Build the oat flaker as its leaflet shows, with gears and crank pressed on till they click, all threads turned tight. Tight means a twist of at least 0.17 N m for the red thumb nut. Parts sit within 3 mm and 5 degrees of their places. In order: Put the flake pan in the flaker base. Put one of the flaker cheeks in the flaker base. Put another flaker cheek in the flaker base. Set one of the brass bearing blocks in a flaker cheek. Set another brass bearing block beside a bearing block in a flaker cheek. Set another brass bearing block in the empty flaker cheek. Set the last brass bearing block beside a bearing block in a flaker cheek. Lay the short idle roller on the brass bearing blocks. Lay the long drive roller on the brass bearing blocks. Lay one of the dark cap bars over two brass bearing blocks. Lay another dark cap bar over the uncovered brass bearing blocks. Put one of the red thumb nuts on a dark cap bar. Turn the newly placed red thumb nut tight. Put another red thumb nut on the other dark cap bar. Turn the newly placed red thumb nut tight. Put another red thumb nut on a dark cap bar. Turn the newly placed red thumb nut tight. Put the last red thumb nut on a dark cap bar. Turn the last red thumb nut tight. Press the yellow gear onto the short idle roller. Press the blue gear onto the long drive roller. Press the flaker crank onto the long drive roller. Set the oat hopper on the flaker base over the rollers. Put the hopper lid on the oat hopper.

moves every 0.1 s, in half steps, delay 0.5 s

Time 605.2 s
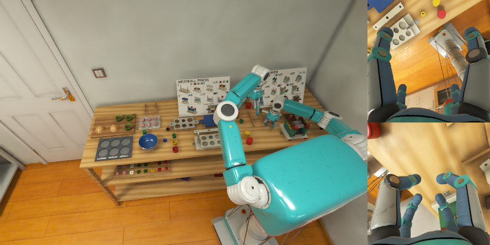C550 R639774473500600500595500531038t500474623i525500623m500525623r475500623e700722434 L583699448499600500594500534126t500573623i573500623m500427623r427500623e538659394

R500498500 B500507546
B501509530
B501511513
R504498499 L504496499
L507496497
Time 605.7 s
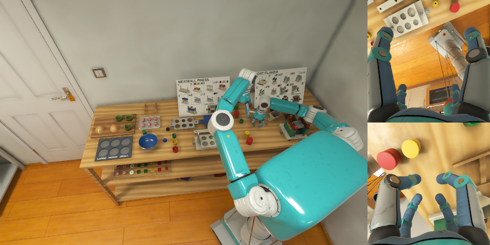C550 R615773475500600500587500548038t500474623i525500623m500525623r475500623e685722447 L565699441500600500586500551126t500573623i573500623m500427623r427500623e531659382

hold
hold
hold
hold
hold
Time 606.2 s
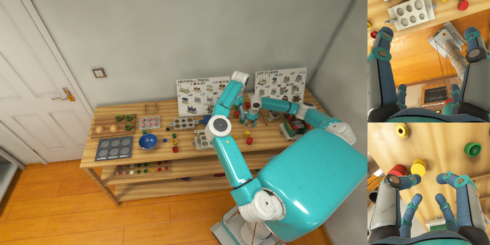C550 R606774476501600499584500555038t500474623i525500623m500525623r475500623e675722454 L558700438500600500582500557126t500573623i573500623m500427623r427500623e528659374

Rt500501500i503500500 B500500500
Rt500502501i518500501m500498500r510500502
Ri524500503r520500492
Ri524500502r521500490
Rt500501500i524500499r521500489
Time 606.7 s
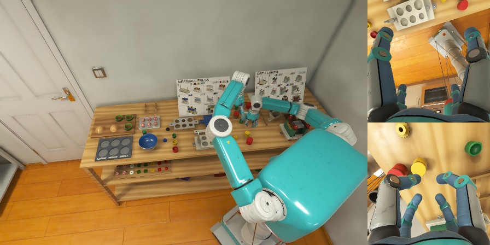C550 R606774475500600500584500555038t500474623i525500623m500525623r475500623e675722454 L559700437500600500582500557126t500573623i573500623m500427623r427500623e528659374

Rr518500487
Rr517500485
Rr516500484
Ri502500499r513500483
Rr509500486
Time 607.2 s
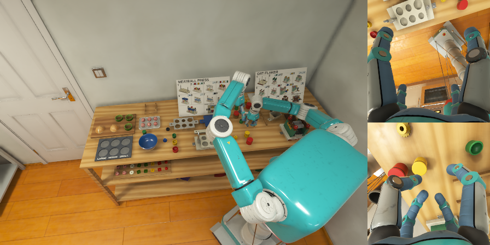C550 R606774475500600500584500555034t500476624i548500626m500524623r492500617e675722453 L559700437500600500582500557126t500573623i573500623m500427623r427500623e528659373

Rr505500488
Rr502500491
Rr500500492
Rr500500492
R499494496504500503500r499500493
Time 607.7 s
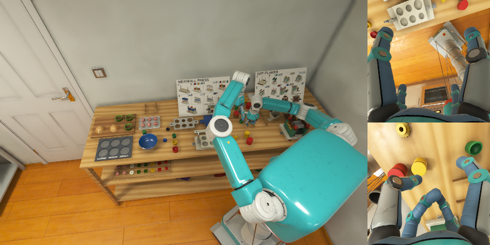C550 R606774475500600500584500555034t500477623i561500623m500524623r515500597e675722454 L559700437500600500582500557126t500573623i573500623m500427623r427500623e528659374

R493492491507498505500
R485498479518498513500
R475510469530496524500
R465524457543494532500
R456534448550494537500
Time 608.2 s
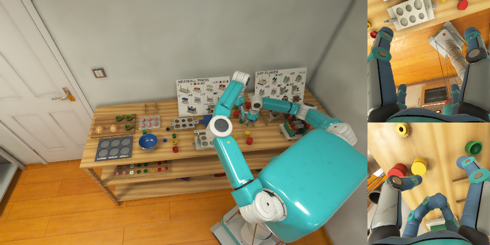C550 R606773475500600500584500555034t500477623i561500623m500524623r518500582e675722454 L559699437500600500582500557126t500573623i573500623m500427623r427500623e528659374

R455540443552492538500
R456542448549492535500e516584432
R466540460540494529500e509586422
R478536472529496519500e508570428
R490526486517498509500e505544450
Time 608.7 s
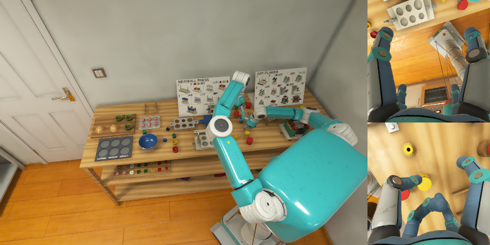C550 R599777468480594526582501558034t500477623i561500623m500524623r517500579e681728450 L559699437500600500582500557126t500573623i573500623m500427623r427500623e528659374

R497516495e501524470
R500508500
hold
hold
R499504504
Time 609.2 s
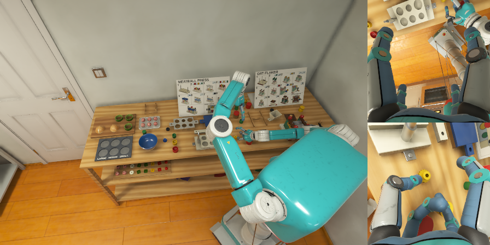C550 R589788458457572554578500562034t500477623i561500623m500524623r517500579e684748433 L559699437500600500582500557126t500573623i573500623m500427623r427500623e528659374

R496514511e496510487
R491522517e490518478
R488528520
R486526520
R487520518
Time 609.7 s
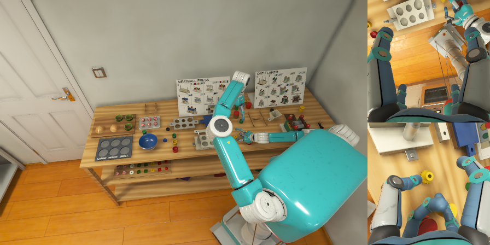C550 R588789458456571555578500562034t500477623i561500623m500524623r517500579e684751429 L559699437500600500582500557126t500573623i573500623m500427623r427500623e528659374

R490512510
R495506505
hold
hold
hold
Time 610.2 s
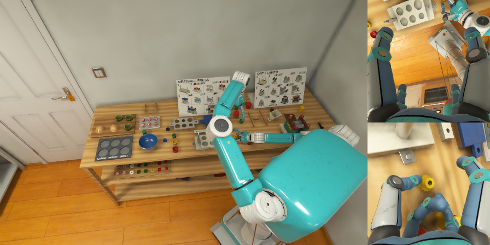C550 R585796463456571555578500562034t500477623i561500623m500524623r517500579e681753427 L559699437500600500582500557126t500573623i573500623m500427623r427500623e528659374

Rt500512500m500488500
hold
hold
hold
Rt500503499m500493498
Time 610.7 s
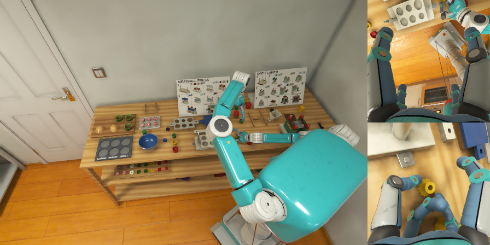C550 R584798464456571556578500562034t500477623i561500623m500524623r517500579e679754427 L559699437500600500582500557126t500573623i573500623m500427623r427500623e528659374

Rt500505497m500490496
Rt500507496m500488495
Rt500508495m500485493
Rt500509495m500483491
Rt500511494m500481489
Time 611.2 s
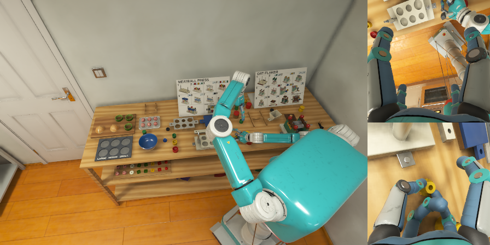C550 R584798464456571556578500562016t500486624i561500623m500515625r517500579e679754427 L559699437500600500582500557126t500573623i573500623m500427623r427500623e528659374

hold
R500498500
hold
R500490498
R502478500
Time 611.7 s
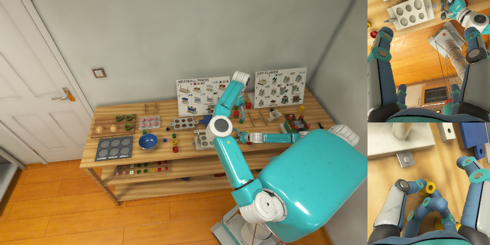C550 R584798464456571556578500562015t500486623i561500623m500515625r517500579e679754427 L559699437500600500582500557126t500573623i573500623m500427623r427500623e528659374

R506458503492502497500
R511440506483504491500e498474536
R520426512471508483500e489460551
R531418520459512477500e480452555
R545424524452514471500e476448555
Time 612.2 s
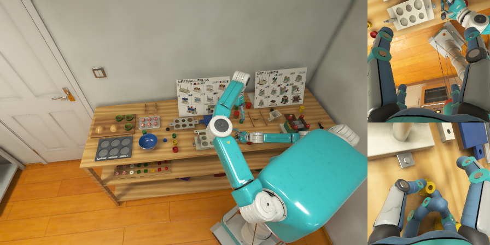C550 R584797464456571555578500562015t500486623i561500623m500514625r517500579e679754427 L559699437500600500582500557126t500573623i573500623m500427623r427500623e528659374

R556440530449514467500e475448550
R560460531451514467500e479454541
R560478531456514470500
R549490523467510478500
R534494514478506486500
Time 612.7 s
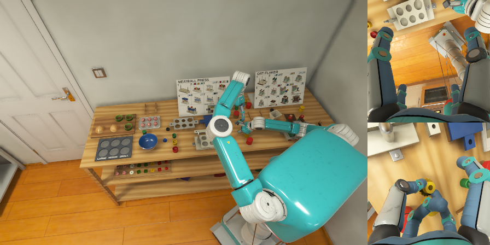C550 R590780468471588538583503556015t500486623i561500623m500514625r517500579e677746437 L559699437500600500582500557126t500573623i573500623m500427623r427500623e528659374

R517496507489504492500
hold
R502498498
hold
B500500499
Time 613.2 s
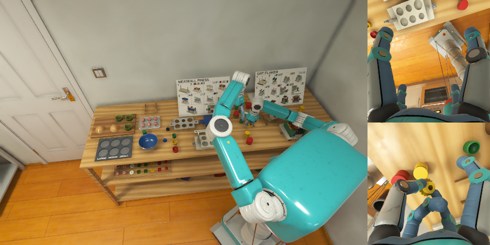C550 R605773475498600502589501546015t500486623i561500623m500514625r517500579e673735447 L559700437500600500582500557126t500573623i573500623m500427623r427500623e528659374

B500500490
B500500473
B500500455
L506496499 B500498444
R504498500 L504498500 B500496441
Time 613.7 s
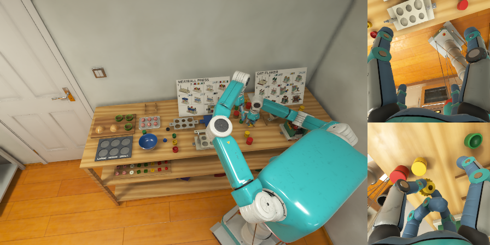C550 R607773475500600500589500545015t500486623i561500623m500514625r517500579e672734447 L559699437500600500582500557126t500573623i573500623m500427623r427500623e528659374

B500494443
B501492453
B501490470
R498498500
R494498499 L496498498
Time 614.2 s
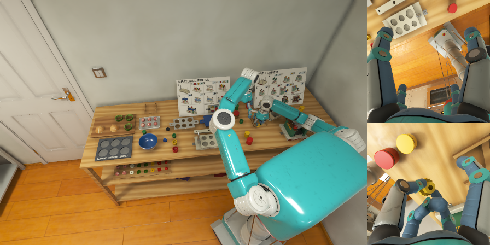C550 R625773474500600500595500532015t500486623i561500623m500514625r517500579e683734440 L572699443500600500589500545126t500573623i573500623m500427623r427500623e532659383

R498496496 L497496494
hold
hold
hold
hold
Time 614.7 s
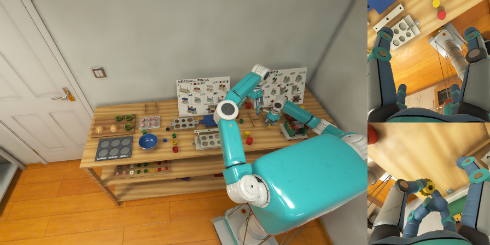C550 R640773473500600500598500520015t500486623i561500623m500514625r517500579e696734429 L584700449499600500594501534126t500573623i573500623m500427623r427500623e538659395

hold
hold
hold
R500488500 B500500500
R502478500e509484509
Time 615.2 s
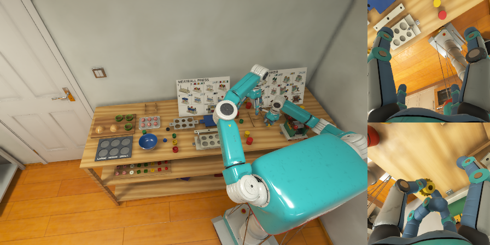C550 R639773474500600500598500521015t500486623i561500623m500514625r517500579e695734430 L583700449500600500594500534126t500573623i573500623m500427623r427500623e537659395

R512468503502504504500e527474510
R528458500505510510500e546470504
R552454502507518515500e572470492
R573460506510526521500e588482473
R587468511510530525500
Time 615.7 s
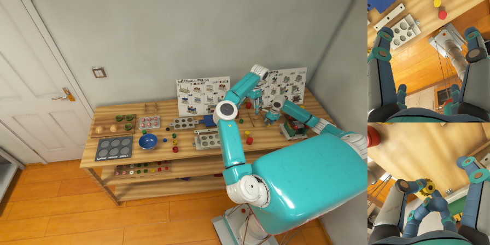C550 R639772474500600500598500521015t500486623i561500623m500514625r517500579e695733430 L582699449500600500594500534126t500573623i573500623m500427623r427500623e537659395

R595474512510532529500
R599480510509534531500e584510427 L504496496
R601486510507534534500e572516422
R603492512507534534500
R603498514505532534500
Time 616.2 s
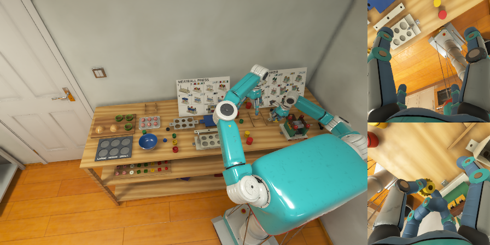C550 R651762475487599507599513505015t500486623i561500623m500514625r517500579e711727429 L583700449500600500594500534126t500573623i573500623m500427623r427500623e537659395

R601500512503532536500
R601500510501530536500
R601500512499528536500
R599502512497528538500
R593508510497526540500
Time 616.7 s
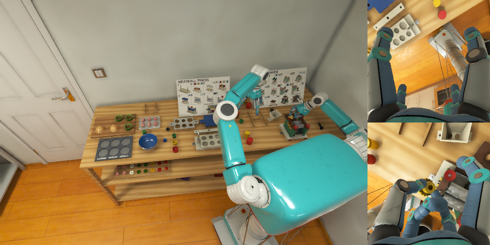C550 R678758479462590522587543477015t500486623i561500623m500514625r517500579e732729409 L583700449500600500594500534126t500573623i573500623m500427623r427500623e537659395

R585516509495524541500
R565534507493524541500
R543552506493522539500 L498498498
R521570506493518535500
R504576506495514531500
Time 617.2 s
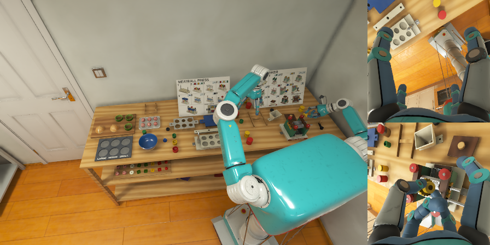C550 R706759483441572536557569456015t500486623i561500623m500514625r517500579e739733393 L583700449500600500594500534126t500573623i573500623m500427623r427500623e537659395

R497568506496508522500
R495552508497504512500
R495532508
R496518504500502500500
R500506502
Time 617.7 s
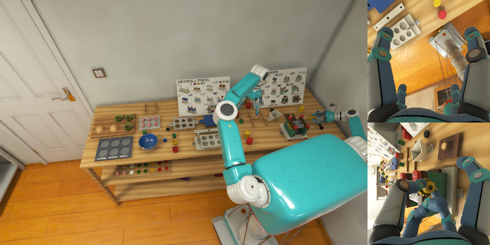C550 R719772485426550546520580444015t500486623i561500623m500514625r517500579e734740393 L583700449500600500594500534126t500573623i573500623m500427623r427500623e537659395

R500500500500500500500
hold
hold
R505490492
R509484483502500500500
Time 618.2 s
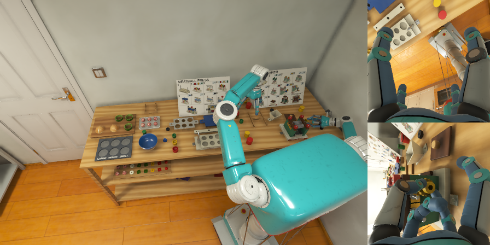C550 R718783488424544548511581442015t500486623i561500623m500514625r517500579e727742399 L583700449500600500594500534126t500573623i573500623m500427623r427500623e537659395

R508482479
R506484479502502502500
R503488486
R499492492
R494494497
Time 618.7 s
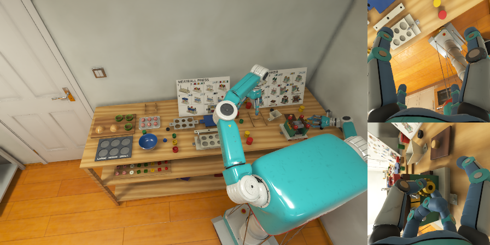C550 R718782487424544547511581442015t500486623i561500623m500514625r517500579e728742398 L583700449500600500594500534126t500573623i573500623m500427623r427500623e537659395

R492496497
R490498497
R488498497
R490498499
R492498499
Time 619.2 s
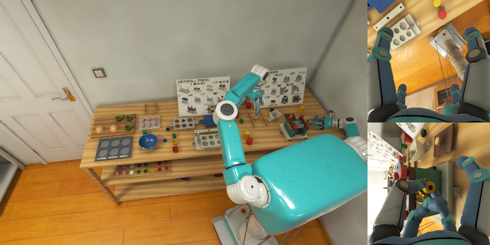C550 R719779483424543549510582443015t500486623i561500623m500514625r517500579e730744392 L583700449500600500594500534126t500573623i573500623m500427623r427500623e537659395

hold
hold
hold
R496498498
R488498499
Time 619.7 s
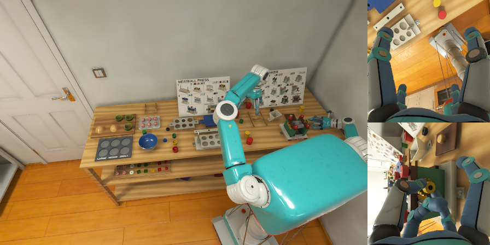C550 R716779483424543549510582443015t500486623i561500623m500514625r517500579e729745391 L583700449499600500594500534126t500573623i573500623m500427623r427500623e537659395

R484498499500498500500
R482498500
R480500500
R482500500
R480500500t500503499m500496498
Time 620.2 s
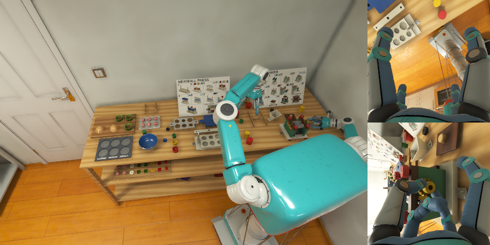C550 R715779483424543549510582443015t500486623i561500623m500514625r517500579e729746390 L583700449499600500594500534126t500573623i573500623m500427623r427500623e537659395

R478500500t500504499m500494497
Rt500506499m500491496
Rt500507499m500488494
R478502500t500508499m500484493
Rt500509498m500481491
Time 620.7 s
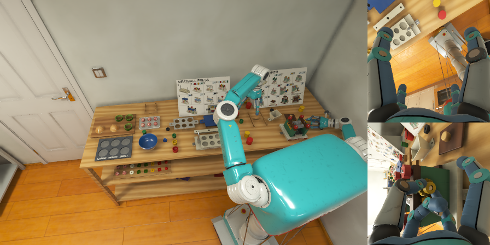C550 R712779483424543549510582443015t500486623i561500623m500515624r517500579e728747389 L583699448499600500594501534126t500573623i573500623m500427623r427500623e537659395

hold
R474504500 L496498500
R470504501
hold
R468506501
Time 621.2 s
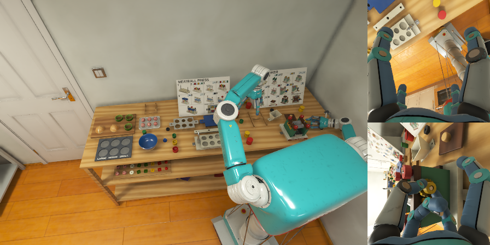C550 R712779483424543549510582443015t500488625i561500623m500516624r517500579e728747389 L583699448499600500594501534126t500573623i573500623m500427623r427500623e537659395

hold
hold
R476504502
R482502500
R490500499
R500498498
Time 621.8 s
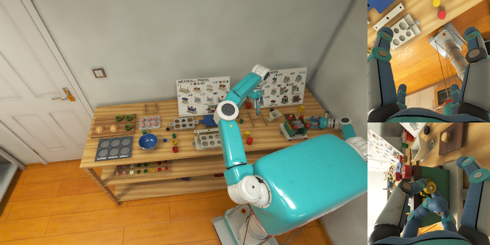C550 R712779483425543550509582443015t500488625i561500623m500515625r517500579e727747389 L584699448499600500594501534126t500573623i573500623m500427623r427500623e537659395

R504496498
R508496499
R510498501t500502495m500494497
R510498499t500503492m500492495
Rt500501492m500489493
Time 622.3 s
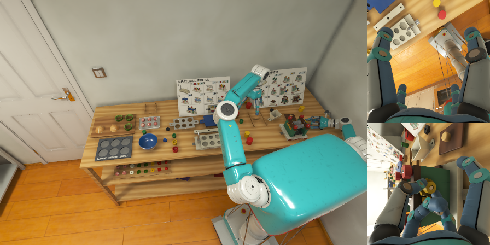C550 R712779483424543549510582443015t500487625i561500623m500515625r517500579e728747389 L583700449499600500594501534126t500573623i573500623m500427623r427500623e537659395

Rt500505491m500487492
R502496500t500508495m500485491
Rt500512498m500483491
hold
hold
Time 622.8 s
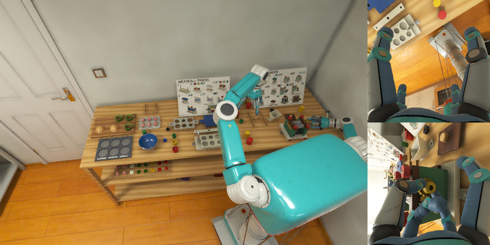C550 R714779483423543548510582443016t500486622i561500623m500515624r517500579e728746391 L583700449500600500594500534126t500573623i573500623m500427623r427500623e537659395

R502496498m500495499
Rm500492498
R502498498m500488496
Rm500483493
Rm500480490
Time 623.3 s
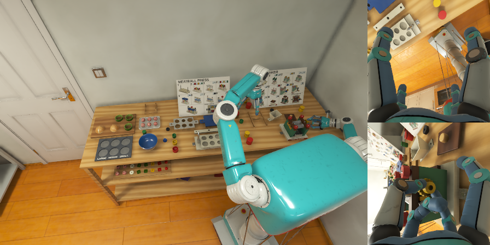C550 R714779483424543548510582443015t500486622i561500623m500515624r517500579e728746391 L583700449500600500594500534126t500573623i573500623m500427623r427500623e537659395

hold
R502498498
R504498500
R504498500
hold
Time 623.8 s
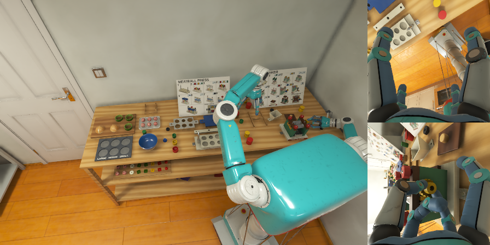C550 R715779483423543548510582443015t500488622i561500623m500516626r517500579e728746391 L583700449500600500594500534126t500573623i573500623m500427623r427500623e537659395

hold
R496498498498500498500
R490496499496500498500
R484496497496500498500
R482498498
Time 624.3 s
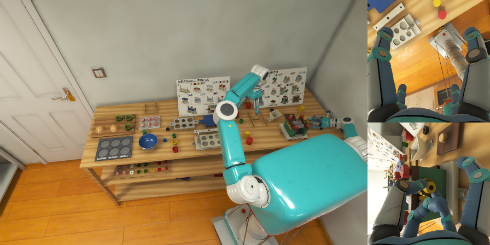C550 R715779483423543548510582443015t500487623i561500623m500515625r517500579e728745391 L583700449500600500594500534126t500573623i573500623m500427623r427500623e537659395

R482500500
R482500500
R478502500
R474502500
hold
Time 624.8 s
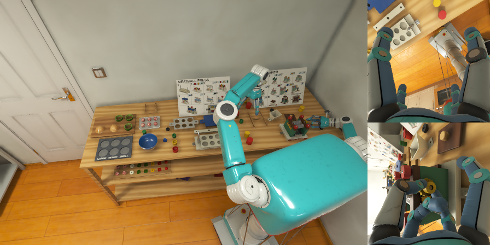C550 R712779483424545547511580441015t500487623i561500623m500515625r517500579e728746390 L583700449500600500594500534126t500573623i573500623m500427623r427500623e537659395

R474502502
hold
hold
R470502503
R468502503
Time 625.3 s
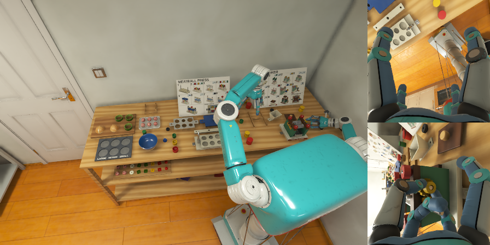C550 R712779483425545548511580441015t500486623i561500623m500514625r517500579e728747389 L584699448499600500594501534126t500573623i573500623m500427623r427500623e537659395

hold
R466502503
hold
hold
R474502502
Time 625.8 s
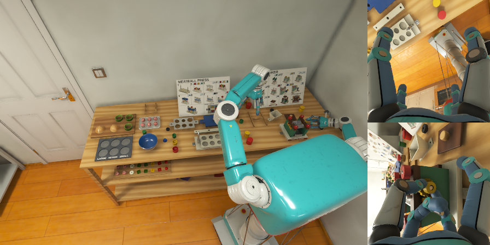C550 R712779483425545548511580441015t500486623i561500623m500515625r517500579e728747389 L584699448499600500594501534126t500573623i573500623m500427623r427500623e537659395

R480500500
R490498499
R498498498
R504496500
R508496499
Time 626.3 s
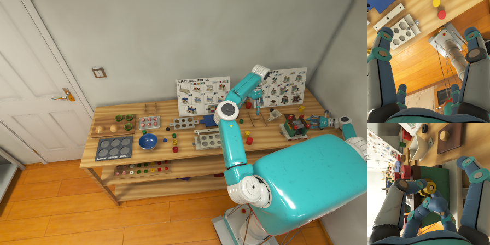C550 R712779483425546548511580441015t500487623i561500623m500515625r517500579e728747389 L584699448499600500594501534126t500573623i573500623m500427623r427500623e537659395

R512496499
R510498499
hold
hold
hold
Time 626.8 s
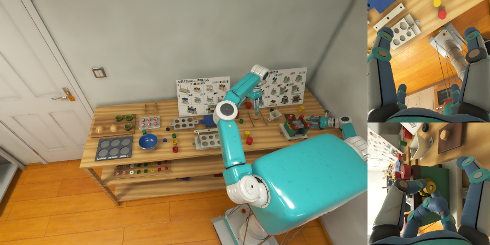C550 R712779483424545547511580441015t500486623i561500623m500514625r517500579e728746390 L583700449500600500594500534126t500573623i573500623m500427623r427500623e537659395

R504496500
hold
hold
R502498498
hold
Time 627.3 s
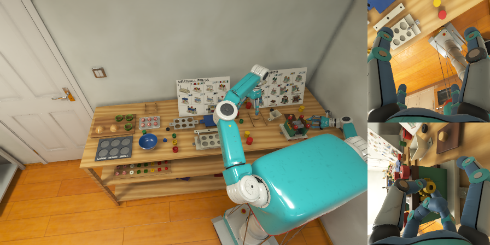C550 R714779483424545547511580441015t500486623i561500623m500514625r517500579e729745391 L583700449500600500594500534126t500573623i573500623m500427623r427500623e537659395

hold
R502496500
R504496500
hold
hold
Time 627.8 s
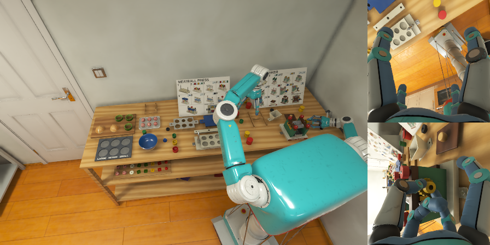C550 R714779483424545547511580441015t500486623i561500623m500514625r517500579e729745391 L583700449500600500594500534126t500573623i573500623m500427623r427500623e537659395

hold
R496498498
R490498497
R486498497
R486500497500500502500
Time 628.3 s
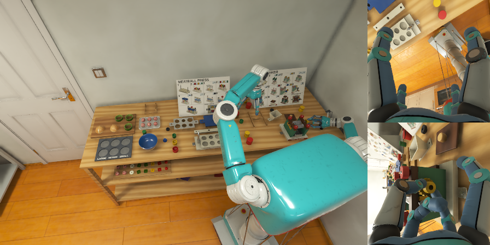C550 R715779483424545547511580441015t500486623i561500623m500514625r517500579e729745391 L583700449500600500594500534126t500573623i573500623m500427623r427500623e537659395

R486500497
R486500499
R482500500
R476502500
R474502500
